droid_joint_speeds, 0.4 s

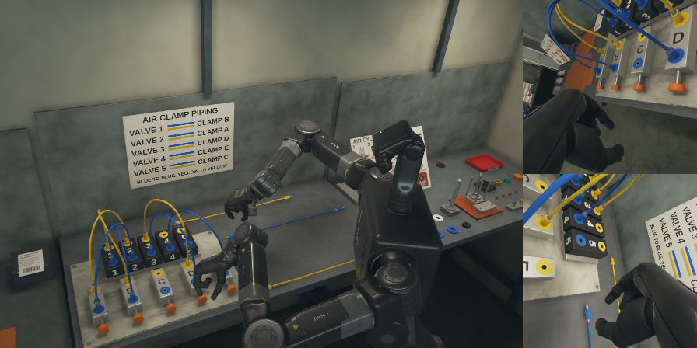R joints 103 48 -103 121 55 -92 77, 462 -233 176, -5 -30 -95, 99 -16 -1, 12, tips 15 27 124, 15 66 126, 6 43 74, -10 40 66, -21 39 60. L joints 75 29 -74 112 37 -102 53, 494 113 160, 6 34 -94, -98 17 0, 12, tips 15 -28 125, 15 -67 125, 7 -43 74, -10 -40 66, -21 -39 59. Torso joints 335. Base. Camera 293 1004 1110, 7 -85 -52, -99 -11 5

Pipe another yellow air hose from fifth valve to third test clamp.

[-0.01, -0.02, 0.00, -0.03, 0.00, 0.01, -0.01, 0.88, 0.000, 0.000, 0.000, 0.000, 0.000, 0.000, 0.000, 0.000, 0.000, 0.000, 0.000, 0.000, 0.000, 0.000, 0.000, 0.00, 0.00, 0.00, -0.03, 0.00, 0.02, -0.01, 0.87, 0.000, 0.000, 0.000, 0.000, 0.000, 0.000, 0.000, 0.000, 0.000, 0.000, 0.000, 0.000, 0.000, 0.000, 0.000, 0.000, -0.227, -0.040, -0.488]
